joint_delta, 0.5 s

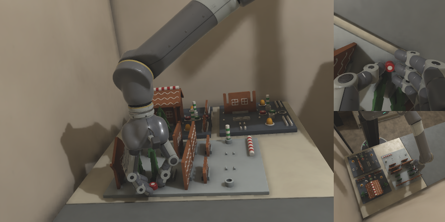R joints -17 72 -16 53 0 67 -35, 775 128 34, 0 0 -100, 95 32 0, 18, tips 0 -20 175, 30 18 177, 0 21 178, -30 18 177. Torso joints 884. Base. Camera 650 856 446, 9 -95 -30, -99 -5 -13

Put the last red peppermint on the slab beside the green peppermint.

R490409486563480537505485t500505498i500499499m500494498r500499499 B500500500
